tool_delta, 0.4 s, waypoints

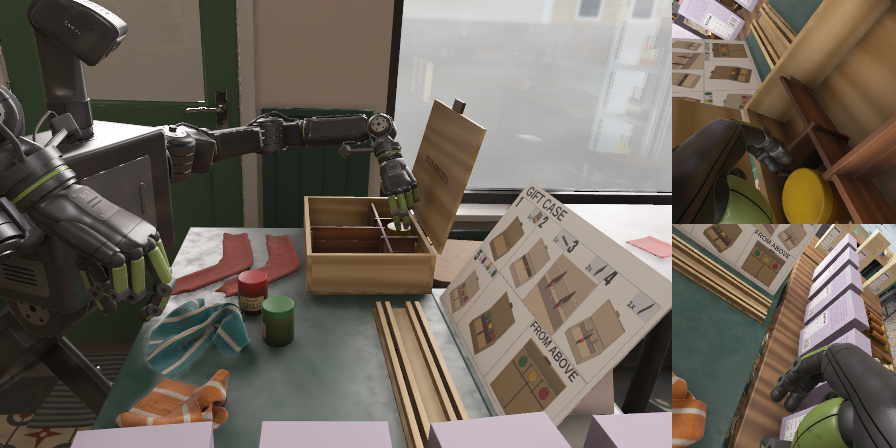R -214 297 469, 0 100 1, 100 0 -4, 28, tips 15 25 124, 24 69 125, 6 69 125, -10 40 66, -22 39 59. L 167 444 1119, 26 96 2, -8 0 100, 64, tips 15 -7 124, 24 -86 126, 6 -87 125, -10 -40 66, -21 -39 59. Base. Camera 1347, 1 38 92, 100 -4 0

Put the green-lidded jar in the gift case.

R500500500500500500499t500500500i500500500m500500500r500500500l501500498 L497500487500500500499t500500500i500500500m500500500r500500500l500500500 B500500500
